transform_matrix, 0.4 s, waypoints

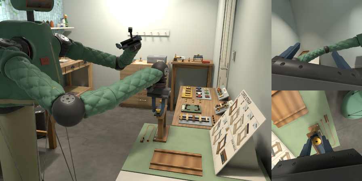R 812 -75 167, 0 0 -100, -98 19 0, 36. L 612 60 501, 5 -98 17, -92 -11 -38, 110. Base. Camera 961 -1217 597, -22 94 -27, 97 23 1
right matrix: -0.195 -0.981 -0.002 0.812 -0.981 0.195 -0.003 -0.075 0.004 0.001 -1.000 0.167; gripper: 0.036
left matrix: -0.396 -0.917 0.045 0.612 0.141 -0.109 -0.984 0.060 0.907 -0.384 0.172 0.501; gripper: 0.110
base: 0.000 0.000 0.000

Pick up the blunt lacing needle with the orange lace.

right matrix: -0.193 -0.981 -0.003 0.812 -0.981 0.193 -0.002 -0.075 0.003 0.003 -1.000 0.168
left matrix: -0.431 -0.898 -0.088 0.602 -0.221 0.200 -0.954 0.035 0.875 -0.392 -0.285 0.402
